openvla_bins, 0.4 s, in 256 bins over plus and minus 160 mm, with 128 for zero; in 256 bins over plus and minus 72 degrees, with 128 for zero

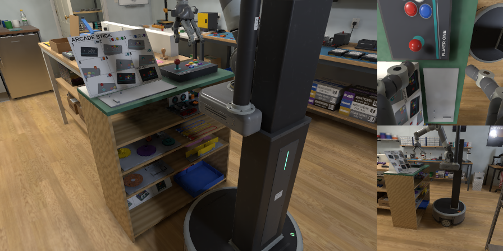R -29 -451 1294, 1 87 49, 61 38 -69, 85, tips 0 -55 176, 30 123 159, 0 53 178, -30 124 157. Base. Camera 1335, -2 -87 -49

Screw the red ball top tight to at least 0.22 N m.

done
